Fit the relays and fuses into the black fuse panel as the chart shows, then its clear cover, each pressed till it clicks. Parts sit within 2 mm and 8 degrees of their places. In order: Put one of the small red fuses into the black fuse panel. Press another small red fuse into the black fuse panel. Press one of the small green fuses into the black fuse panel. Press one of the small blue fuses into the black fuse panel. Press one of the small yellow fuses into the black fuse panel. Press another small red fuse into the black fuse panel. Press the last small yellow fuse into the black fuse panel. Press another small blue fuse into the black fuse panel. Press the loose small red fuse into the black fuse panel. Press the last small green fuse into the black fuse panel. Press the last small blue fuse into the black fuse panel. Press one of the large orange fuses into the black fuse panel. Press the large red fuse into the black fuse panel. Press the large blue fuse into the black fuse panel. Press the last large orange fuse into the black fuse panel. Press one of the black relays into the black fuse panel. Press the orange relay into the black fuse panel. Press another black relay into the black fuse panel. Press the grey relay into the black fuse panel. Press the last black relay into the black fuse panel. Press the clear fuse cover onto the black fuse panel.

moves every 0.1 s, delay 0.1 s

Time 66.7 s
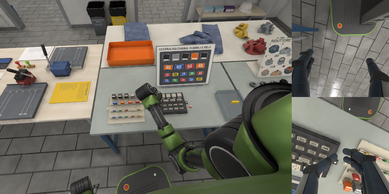C556 R511694357499600498416497446013t500484645i512514646m488514647e540656275 L431734233496600503523504403126t500575645i512426647m488426647e468643181 E479556

R433500488498487507500
R434500489498488507500
R437504489498488507500
R450514492498488506500
R465524494498488506500
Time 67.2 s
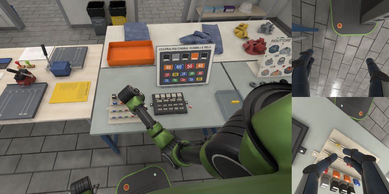C556 R483695352491599493428489432013t500484645i512514646m488514647e532655280 L431734233496600503523504403126t500575645i512426647m488426647e468643181 E479556

R481530496
R492528498499495503500
R499520499
R501512499
R501506500
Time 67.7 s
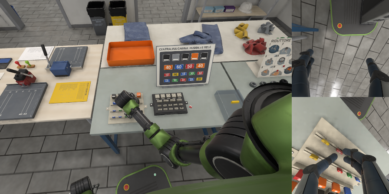C556 R476705351487599490435484426013t500484645i512514646m488514647e530654280 L431734233496600503523504403126t500575645i512426647m488426647e468643181 E479556

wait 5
R501499499
hold
hold
R501499498t500503500i500496500m500496500
R502498498500500501500t500504500m500495500
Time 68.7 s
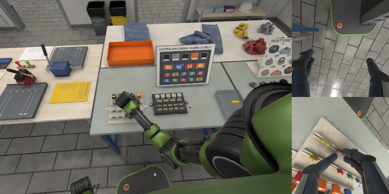C556 R477706351487599490435484426013t500484645i512514646m488514647e530654280 L431734233496600503523504403126t500575645i512426647m488426647e469643181 E479556

Ri500495500m500495500
Rt500504500i500495500m500494500
Rt500504500i500495500m500495500
Rt500504500i500495500m500495500
Rt500504501i500496500
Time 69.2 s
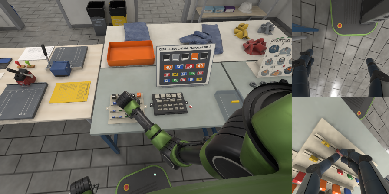C556 R477706351486599490435484426001t500490645i512508647m488507647e531654280 L431734233496600503523504403126t500575645i512426647m488426647e468643181 E479556

Rt500503499i500497499m500497499
R500495499t500508495i500493496m500494496
R500490499t500513492i500488493m500490494
R501480500t500513493i500487494m500491495
R505473501i500487494m500492496
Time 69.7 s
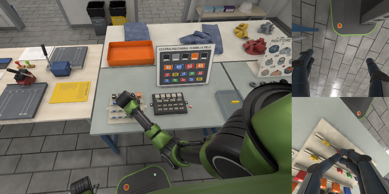C556 R477704351486599490435484426000t500493644i512507646m488502645e531654280 L431734233496600503523504403126t500575645i512426647m488426647e469643181 E479556

R517470504
R532473507499501500500t500511495m500493497
R549482511498501500500
R560491514497501500500
R567497516
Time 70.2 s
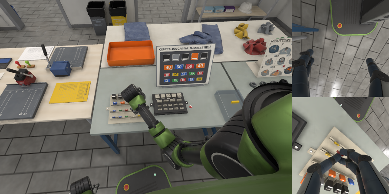C556 R485694353486598490435483426000t500494644i512507646m488500644e534655280 L431734233496600503523504403126t500575645i512426647m488426647e469643181 E479556

R569499517498501500500
R570499517498501499500
R570500517
R570500517498501499500
R569500517
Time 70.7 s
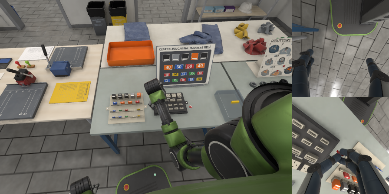C556 R516694361486598486434480428000t500494644i512507646m488500644e541656277 L431734233496600503523504403126t500575645i512426647m488426647e468643181 E479556

R569499517498501500500
R569499517
R569499516498501499500
R567500516
R560502514498501499500
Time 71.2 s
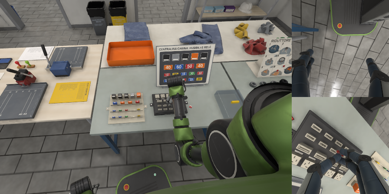C556 R544693368485597483433478429000t500494644i512507646m488500644e545656280 L431734233496600503523504403126t500575645i512426647m488426647e468643181 E479556

R551504512
R536510509t500510495i500486493
R523515505
R511515502
R504510500
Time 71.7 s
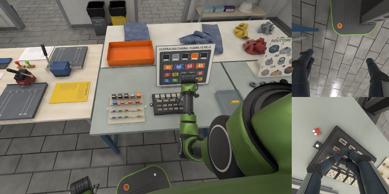C556 R561697372485597481433476430000t500494644i512507646m488500644e549654285 L431734233496600503523504403126t500575645i512426647m488426647e468643181 E479556

R501505499
hold
R500500499
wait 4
R499499499
hold
hold
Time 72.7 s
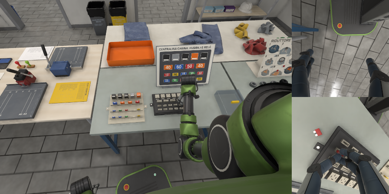C556 R562699372486597482432477430000t500494644i512507646m488500644e549655285 L431734233496600503523504403126t500575645i512426647m488426647e468643181 E479556

hold
R499500500498500500500t500513494i500483492m500491496
R498501500496500500500t500521488i500477487m500485491
R498502500t500522487m500484491
R498503500i500477487
R499503499
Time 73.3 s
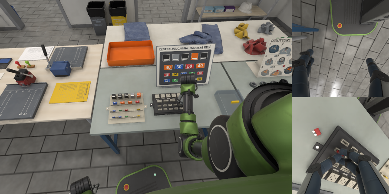C556 R561700372485597479432475431000t500494643i512506646m488499643e549654287 L431734233496600503523504403126t500575645i512426647m488426647e468643181 E479556

R499503499
hold
R498502499
R499502500
R500502500
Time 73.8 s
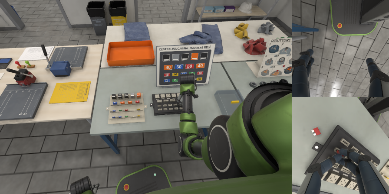C556 R561701372486597479432475431000t500495643i512506646m488498643e549654287 L431734233496600503523504403126t500575645i512426647m488426647e468643181 E479556

Ri500476486
R501502499
R500504499
R500506499
R499510499
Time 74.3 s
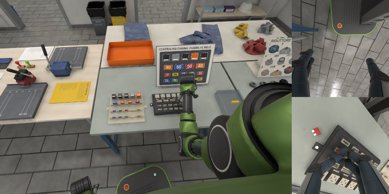C556 R561701373486597478432474431000t500495643i512506646m488498643e549654287 L431734233496600503523504403126t500575645i512426647m488426647e468643181 E479556

R499512498
Rt500520489
R499509498
R499504498
R499501498t500522486i500478489
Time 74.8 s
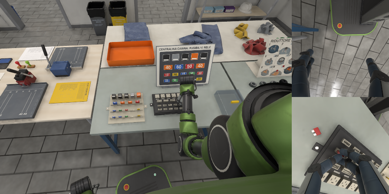C556 R562702373486597479432475431000t500496642i512506645m488498643e549654288 L431734234496600503523504403126t500575645i512426647m488426647e468643181 E479556

R499500498
hold
hold
hold
R500499499
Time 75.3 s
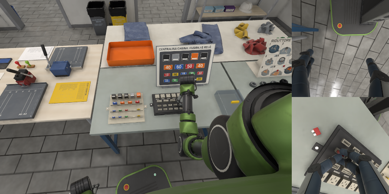C556 R561702372486597478432475431000t500495643i512507646m488498643e549654287 L431734233496600503523504403126t500575645i512426647m488426647e468643181 E479556

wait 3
Rt500514493i500486494m500491495
R499500499t500502499i500497499m500498499
Rt500499500i500501500m500501500
R499501499t500497500i500502500m500503500
R499501499t500496500i500503500m500504500
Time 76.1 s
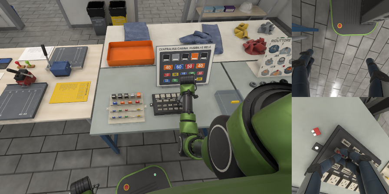C556 R561702372486597478432474431000t500493643i512508646m488500644e549654287 L431734233496600503523504403126t500575645i512426647m488426647e468643181 E479556

Rt500494501i500505500m500508501
Rt500490502i500506500m500511502
Rt500488503i500505500m500510502
Rt500487503i500502500m500507501
Rt500498502m500504501
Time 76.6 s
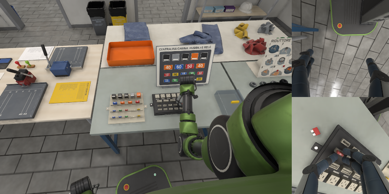C556 R561702372486597478432474431010t500485644i512514646m488510645e549654287 L431734233496600503523504403126t500575645i512426647m488426647e468643181 E479556

Rt500501501
Rt500502501
Rt500502500
R500498499
R500497499503499500500
R499496498509497500500
R499495497513496499500
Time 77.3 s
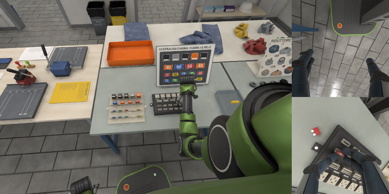C556 R561702372486597479432475431013t500484646i512515646m488514646e549654287 L431734233496600503523504403126t500575645i512426647m488426647e468643181 E479556

R499492497511497499500
R499491498
R499493499
R499496500
hold
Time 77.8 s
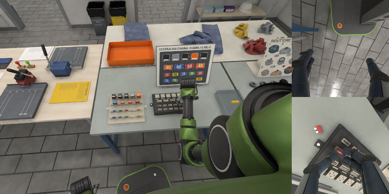C556 R561699372487599490435484426013t500485646i512514646m488514646e548656280 L431734233496600503523504403126t500575645i512426647m488426647e468643181 E479556

hold
hold
Rt500503500i500498500m500498500
Rt500505500i500496500m500496500
Rt500505500i500496500m500496500
Rt500505500i500495500m500496500
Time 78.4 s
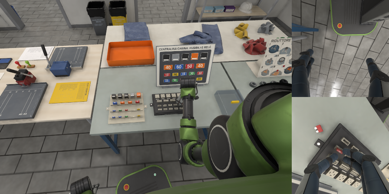C556 R561699372487599490435484426011t500486646i512514646m488513646e548656280 L431734233496600503523504403126t500575645i512426647m488426647e468643181 E479556

Rt500505500i500495500m500495500
Rt500505500i500495500
Ri500495500m500495500
R500501499t500506498i500496499m500496499
R500503499t500515492i500489495m500489495
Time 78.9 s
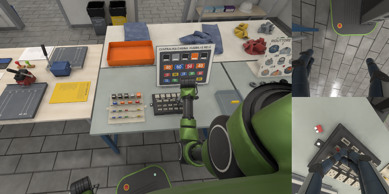C556 R561699372487599490435484426000t500494646i512506647m488506647e548656280 L431734233496600503523504403126t500575645i512426647m488426647e468643181 E479556

R500505499t500521488i500484492m500484492
R500506499t500520487i500483491m500484491
R500507499t500524484i500479489m500482490
R500508498t500524484i500478488m500482490
R499509498
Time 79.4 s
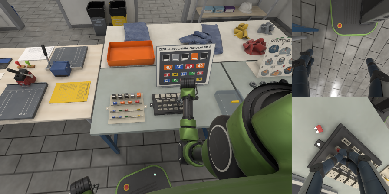C556 R561700373487599490435484426000t500498643i512506646m488502645e548656280 L431734233496600503523504403126t500575645i512426647m488426647e468643181 E479556

R499509498
hold
R499509498
hold
hold
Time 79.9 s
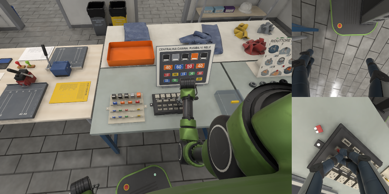C556 R561700373487599491435485426000t500499643i512506647m488501644e548656281 L431734234496600503523504403126t500575645i512426647m488426647e468643181 E479556

R499505498t500521486i500479488m500485491
R499502498t500510493i500488493m500494496
R499500498t500494500i500501498m500507500
R499498498t500486503i500508500m500513502
R499493499t500485503i500510501
R499488499t500490503i500509502
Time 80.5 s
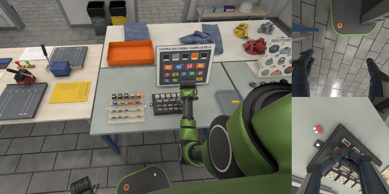C556 R561700372487599490435484426002t500491644i512509645m488509645e548656279 L431734233496600503523504403126t500575645i512426647m488426647e468643181 E479556

R498484499i500503501
R494483498
R484485495
R471489493
R458494489
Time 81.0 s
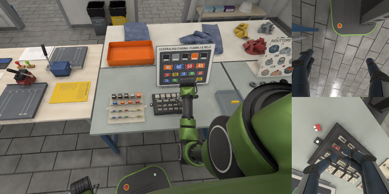C556 R558695371487599490435484426014t500484646i512515647m488514646e548656280 L431734233496600503523504403126t500575645i512426647m488426647e468643181 E479556

R448497487
R441499485
R437499484
R436499484
R435499484
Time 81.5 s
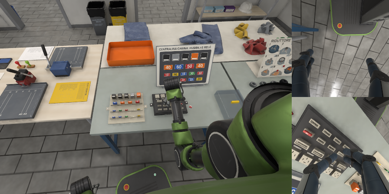C556 R536694366488599490435485426014t500484646i512515647m488514646e545656276 L431734233496600503523504403126t500575645i512426647m488426647e468643181 E479556

R435500484
R435500484
R435500484
R435499484
R435499484
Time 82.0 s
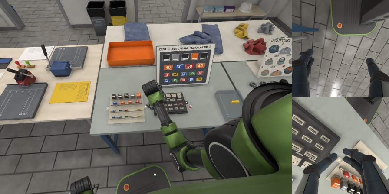C556 R509694360488599491435485426014t500484646i512515647m488514646e541656276 L431734233496600503523504403126t500575645i512426647m488426647e468643181 E479556

R436499484
R436499484
R436500484
R436501484
R440505485
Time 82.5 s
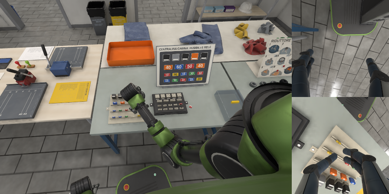C556 R482694354488599491435485426014t500484646i512515647m488514646e532654281 L431734233496600503523504403126t500575645i512426647m488426647e468643181 E479556

R452514488
R467524491
R483529495
R493527497
R499519499
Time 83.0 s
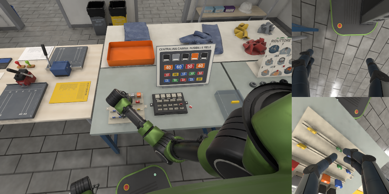C556 R466701351488599490435485426014t500484646i512515647m488514646e524652284 L431734233496600503523504403126t500575645i512426647m488426647e469643181 E479556

R500512499
hold
hold
hold
hold
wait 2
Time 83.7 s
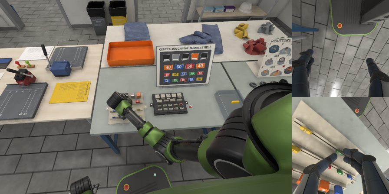C556 R466706350487599490435484426014t500484646i512515647m488514646e524652284 L431734233496600503523504403126t500575645i512426647m488426647e469643181 E479556

R502500500
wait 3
Rt500505500i500495500m500496500
Rt500506500
Rt500506500i500494500m500495500
Rt500506500i500494500m500495500
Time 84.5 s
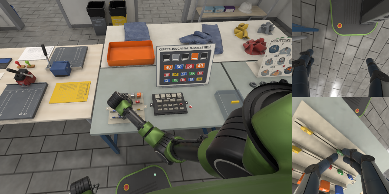C556 R466706351487599490435484426008t500487646i512512647m488512647e524652284 L431734233496600503523504403126t500575645i512426647m488426647e469643181 E479556

R501498499t500506500i500494500m500495500
R501494499i500498499m500495500
R501489499t500504498i500496498m500498499
R502480500t500509494i500491495m500495497
R505472501t500514491i500486493m500492495
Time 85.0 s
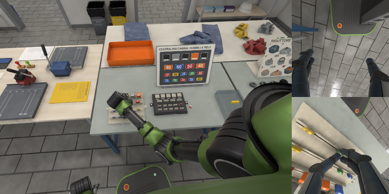C556 R466705350487599490435484426000t500493646i512509647m488506646e524652284 L431734233496600503523504403126t500575645i512426647m488426647e469643181 E479556

R517470504499500501500t500514492i500485493m500491495
R532473508m500493497
R549483512498500500500t500512494
R561491514498501500500
R568497516498501500500
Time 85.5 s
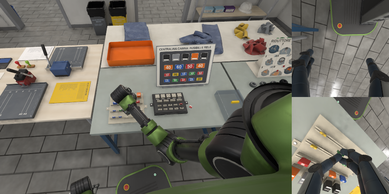C556 R475694353486598489435483426000t500495644i512508647m488502644e528653283 L431734233496600503523504403126t500575645i512426647m488426647e469643181 E479556

R571499517498501500500
R571499517498501499500
R570499517498501499500
R570500516498501499500
R570500517
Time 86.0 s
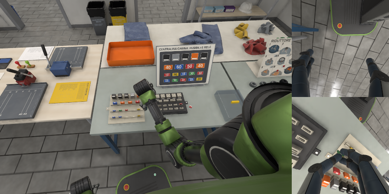C556 R503693360486598486434480428000t500495644i512508647m488502644e537655280 L431734233496600503523504403126t500575645i512426647m488426647e468643181 E479556

R571500517498500499500
R570500517498500499500
R569499516498501499500
R567500516t500511495i500484493
R561501514498501500500
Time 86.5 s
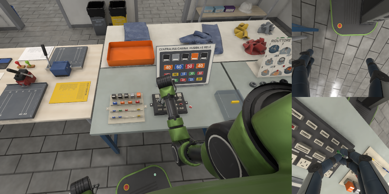C556 R531694367486598483433478429000t500495644i512508647m488502644e543655281 L431734233496600503523504403126t500575645i512426647m488426647e468643181 E479556

R552504512
R537510508
R523515505
R511515502500500499500
R504511500
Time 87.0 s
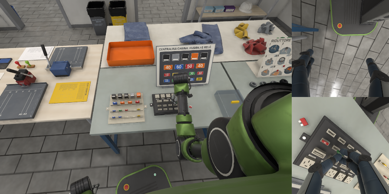C556 R551697371485597481433476430000t500495644i512507647m488502644e546655285 L431734233496600503523504403126t500575645i512426647m488426647e468643181 E479556

hold
R500502499
hold
hold
R500500500500500499500t500519490i500479489m500489494
R500501500500500498500t500523486i500475486m500486492
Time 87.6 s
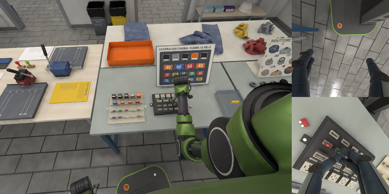C556 R552700371486597481433476430000t500495644i512507647m488502644e547655285 L431734233496600503523504403126t500575645i512426647m488426647e468643181 E479556

R499502500i500475485m500485491
R499502499i500474485m500486492
R498502499
R499503498
R498502499
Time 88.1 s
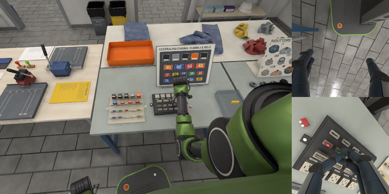C556 R552700372488597481432478430000t500496644i512507646m488500643e547655285 L431734233496600503523504403126t500575645i512426647m488426647e468643181 E479556

R499502499
R499501500
R500501500
R501501500
R501501499
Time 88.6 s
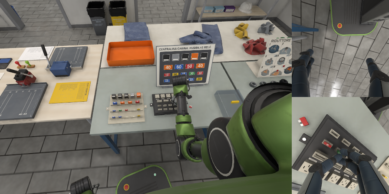C556 R552701372488597481432478430000t500496644i512507646m488500643e546655285 L431734233496600503523504403126t500575645i512426647m488426647e468643181 E479556

R501503499
R500506499
R500509499
R500511499t500521488i500473484
hold
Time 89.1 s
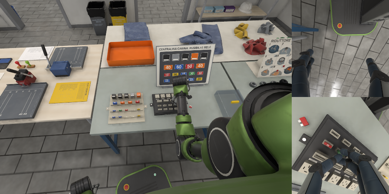C556 R552702372488597481432478430000t500497643i512507646m488500643e547655285 L431734233496600503523504403126t500575645i512426647m488426647e468643181 E479556

hold
R500505498t500523485i500477488
R500501498
hold
hold
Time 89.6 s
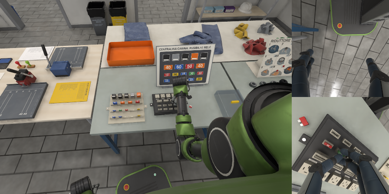C556 R552702372488597481432478430000t500497643i512508646m488500643e547655285 L431734234496600503523504403126t500575645i512426647m488426647e468643181 E479556

hold
R499501498
hold
hold
R500500499
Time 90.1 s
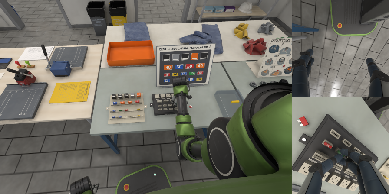C556 R552702372488597481432478430000t500497643i512508646m488500643e547655285 L431734233496600503523504403126t500575645i512426647m488426647e468643181 E479556

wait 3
R500499499
hold
hold
Rt500522485m500488493
R500500499t500515490i500483492m500492495
Rt500504497i500495498m500499499
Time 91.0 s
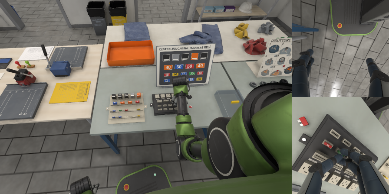C556 R552702372488597481432477430000t500497643i512508646m488500643e547655285 L431734233496600503523504403126t500575645i512426647m488426647e468643181 E479556

R500501499t500497500i500501500m500502500
Rt500496500i500502500m500504500
Rt500495500i500503500m500505500
Rt500494501i500504500m500506501
Rt500490502i500506500m500509502
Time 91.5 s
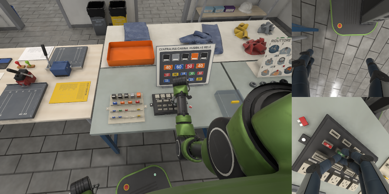C556 R552702372488597481432477430000t500493642i512511647m488505643e547655285 L431734233496600503523504403126t500575645i512426647m488426647e468643181 E479556

Rt500489503m500508503
Ri500501500m500507503
Rt500498501
Rt500500501
R500498499
R500497499502500500500
